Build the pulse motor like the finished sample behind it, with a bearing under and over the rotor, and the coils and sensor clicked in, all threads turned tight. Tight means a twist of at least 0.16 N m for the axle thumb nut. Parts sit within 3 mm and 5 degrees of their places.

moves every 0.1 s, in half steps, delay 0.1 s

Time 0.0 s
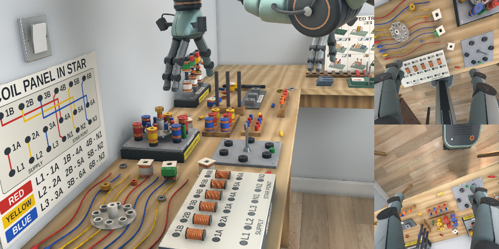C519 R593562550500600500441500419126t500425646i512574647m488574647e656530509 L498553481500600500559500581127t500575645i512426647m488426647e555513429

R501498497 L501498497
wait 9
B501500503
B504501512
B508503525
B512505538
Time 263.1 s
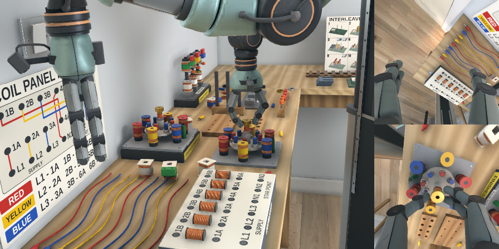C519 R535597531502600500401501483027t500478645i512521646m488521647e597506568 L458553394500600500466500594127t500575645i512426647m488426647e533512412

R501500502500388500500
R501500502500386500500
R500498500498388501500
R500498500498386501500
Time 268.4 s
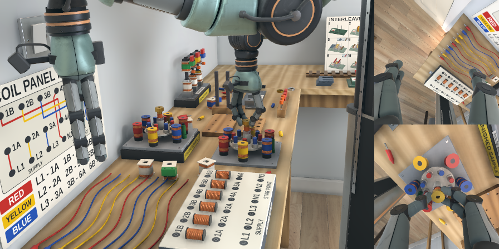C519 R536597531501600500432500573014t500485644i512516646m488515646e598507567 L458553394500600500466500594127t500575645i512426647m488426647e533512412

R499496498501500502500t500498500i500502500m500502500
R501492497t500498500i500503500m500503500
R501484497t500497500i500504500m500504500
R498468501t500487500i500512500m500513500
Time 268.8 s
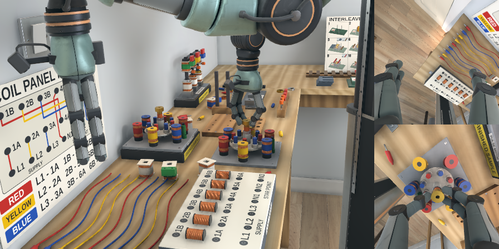C519 R535597531499600500432499573021t500481645i512519646m488518646e600506566 L458553394500600500466500594127t500575645i512426647m488426647e533512412

R494454502t500479500i500518501m500522500
R485438506t500483500m500517500
R476432510m500509500
R468438511499500498500t500497500
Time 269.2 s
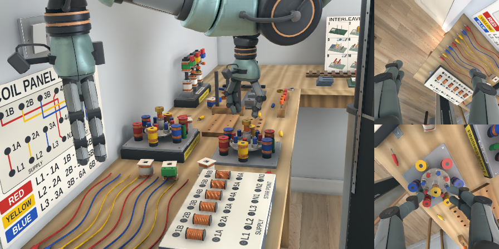C519 R533587531498600501432498573054t500464645i512534647m488536647e595502574 L458553394500600500466500594127t500575645i512426647m488426647e533512412

R461446511
R460466512
R461484511499500498500
R470498510
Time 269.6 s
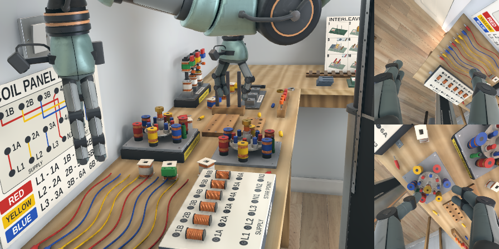C519 R525577534499600500432499573060t500461645i512537647m488538646e572494594 L458553394500600500466500594127t500575645i512426647m488426647e533512412

R484506504
R496506500
hold
hold
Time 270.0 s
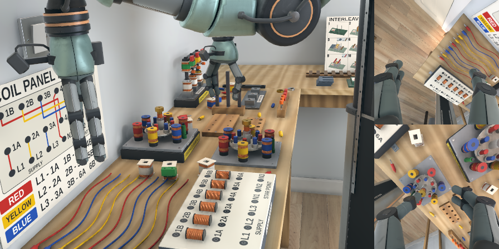C519 R520577535500600500432500573060t500461645i512537647m488538646e564492596 L458553394500600500466500594127t500575645i512426647m488426647e533513412

hold
hold
hold
hold
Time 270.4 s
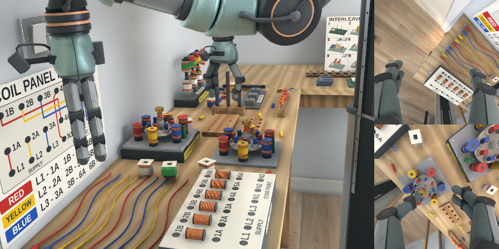C519 R520578535500600500432500573060t500461645i512537647m488538646e564493596 L458553394500600500466500594127t500575645i512426647m488426647e533512412

hold
hold
hold
hold
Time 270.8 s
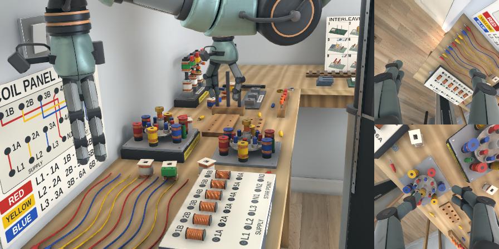C519 R520578535500600500432500573060t500461645i512537647m488538646e564493596 L458553394500600500466500594127t500575645i512426647m488426647e533512412

hold
hold
hold
hold
